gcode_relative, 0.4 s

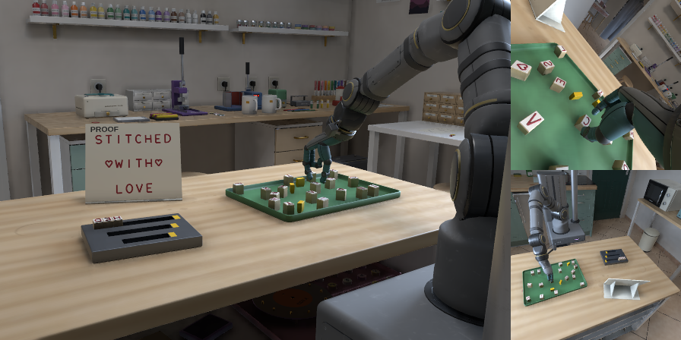R 576 -154 42, 0 0 -100, 100 9 0, 16, tips 13 19 104, 12 59 105, 5 37 62. Base. Camera -261 568 307, 81 -54 -22, -55 -83 1

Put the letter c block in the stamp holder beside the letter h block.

G91 G1 X0.1 Y0.3 Z-7.9
